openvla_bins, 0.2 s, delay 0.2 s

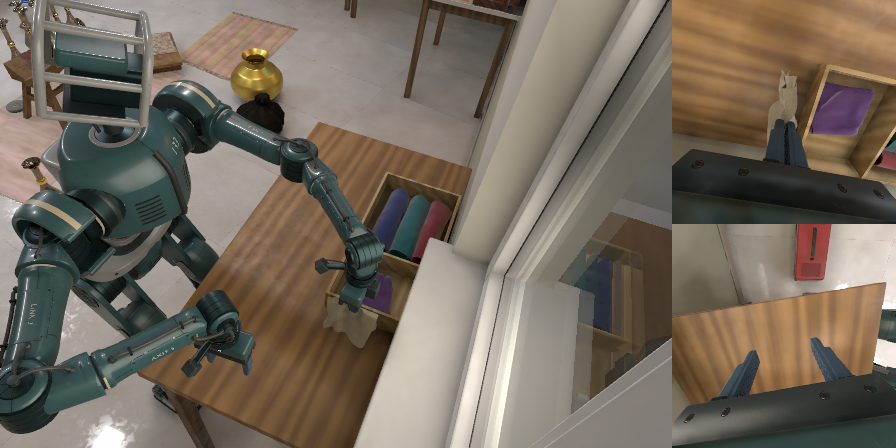R -225 292 989, -7 65 76, -95 -28 16, 72. L 43 190 1091, -6 65 76, 40 -68 61, 3. Base. Camera 1102, 6 -65 -76

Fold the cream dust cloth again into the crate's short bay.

128 128 128 128 128 128 166 131 127 137 126 127 128 8 128 128 128
